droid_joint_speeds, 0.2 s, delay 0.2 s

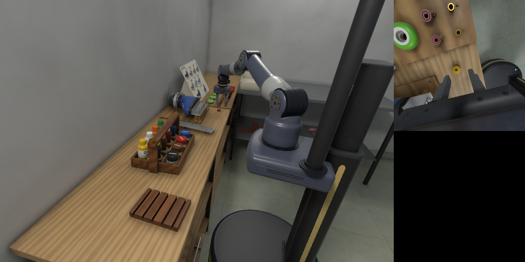R joints 54 79 26 0 76 31, 452 -540 62, -1 1 -100, -100 -10 1, 44. Torso joints 544. Base. Camera 121 884 564, 29 -84 -45, -93 -35 5

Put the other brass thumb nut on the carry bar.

[-0.01, -0.01, 0.02, 0.00, -0.01, 0.01, 0.60, 0.000, 0.000, 0.000, 0.00]
